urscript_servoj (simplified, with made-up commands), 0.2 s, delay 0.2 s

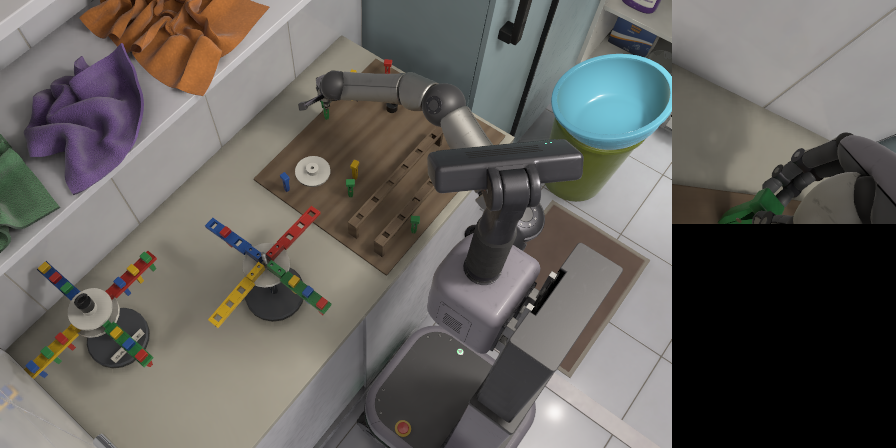R joints 110 26 34 57 95 46 -108, 679 -287 858, 0 -1 -100, 79 -61 0, 11, tips 13 27 104, 20 51 105, 6 50 105, -8 34 52. Torso joints 700. Base. Camera -99 539 2282, 32 -35 -88, -78 -63 -4
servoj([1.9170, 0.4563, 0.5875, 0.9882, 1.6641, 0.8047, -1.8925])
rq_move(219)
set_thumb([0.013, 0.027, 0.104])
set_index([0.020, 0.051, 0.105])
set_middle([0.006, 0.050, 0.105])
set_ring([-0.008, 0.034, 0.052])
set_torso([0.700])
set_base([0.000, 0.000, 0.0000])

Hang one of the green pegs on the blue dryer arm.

servoj([2.1111, 0.4288, 0.6180, 1.2483, 1.6485, 0.8845, -1.8267])
rq_move(255)
set_thumb([0.014, 0.040, 0.100])
set_index([0.019, 0.044, 0.103])
set_middle([0.005, 0.043, 0.102])
set_ring([-0.008, 0.034, 0.049])
